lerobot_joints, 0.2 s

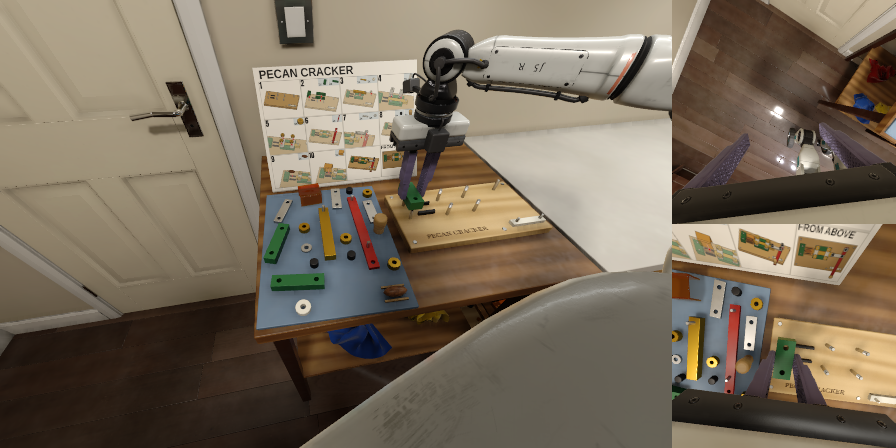R joints 123 68 -123 98 -79 86 -135, 445 -408 82, 0 0 -100, -33 -94 0, 32. L joints 146 73 -123 117 113 -102 62, 347 349 190, 0 0 -100, 33 -94 0, 128. Torso joints 318. Base. Head -29 46. Camera 140 -40 438, 61 -34 -72, -49 -87 0
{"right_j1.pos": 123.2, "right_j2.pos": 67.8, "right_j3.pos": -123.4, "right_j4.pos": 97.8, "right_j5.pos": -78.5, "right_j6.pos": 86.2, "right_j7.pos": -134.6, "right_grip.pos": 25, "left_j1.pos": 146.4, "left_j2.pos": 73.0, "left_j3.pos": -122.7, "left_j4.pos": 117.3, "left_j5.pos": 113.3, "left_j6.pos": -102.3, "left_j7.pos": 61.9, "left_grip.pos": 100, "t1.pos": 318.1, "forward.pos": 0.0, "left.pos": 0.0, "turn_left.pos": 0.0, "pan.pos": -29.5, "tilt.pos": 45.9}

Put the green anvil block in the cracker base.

{"right_j1.pos": 122.9, "right_j2.pos": 68.2, "right_j3.pos": -123.5, "right_j4.pos": 98.2, "right_j5.pos": -78.9, "right_j6.pos": 85.8, "right_j7.pos": -134.5, "right_grip.pos": 14, "left_j1.pos": 146.5, "left_j2.pos": 73.0, "left_j3.pos": -122.7, "left_j4.pos": 117.3, "left_j5.pos": 113.3, "left_j6.pos": -102.3, "left_j7.pos": 61.9, "left_grip.pos": 100, "t1.pos": 318.2, "forward.pos": 0.0, "left.pos": 0.0, "turn_left.pos": 0.0, "pan.pos": -29.5, "tilt.pos": 45.9}
